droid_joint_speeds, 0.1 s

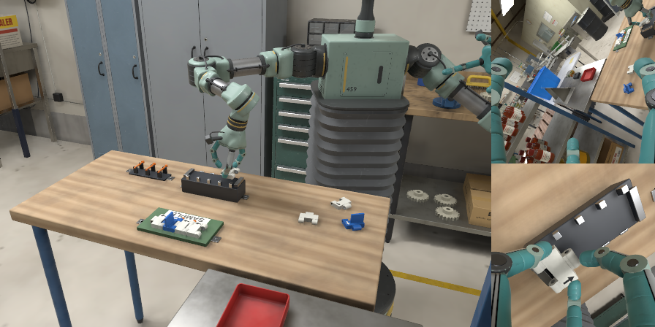R joints 84 77 -91 115 -145 122 -13, 368 -482 1000, -10 -26 -96, -98 -13 14, 44, tips 0 -36 147, 15 9 141, -31 20 146. L joints 37 43 26 136 -103 98 -137, 376 219 1321, 49 -86 -12, -83 -42 -37, 142, tips 0 82 147, 71 -41 147, -71 -41 147. Torso joints 444. Base. Camera 1535 -383 1571, -90 -2 -43, -2 100 -1

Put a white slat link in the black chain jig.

[-0.02, 0.00, 0.03, -0.05, 0.07, -0.02, 0.06, 0.80, 0.000, 0.000, 0.000, 0.000, 0.000, 0.000, 0.000, 0.000, 0.000, 0.00, 0.00, 0.00, 0.01, 0.00, 0.00, 0.01, 0.00, 0.000, 0.000, 0.000, 0.000, 0.000, 0.000, 0.000, 0.000, 0.000, 0.000, 0.000, 0.000, 0.00]
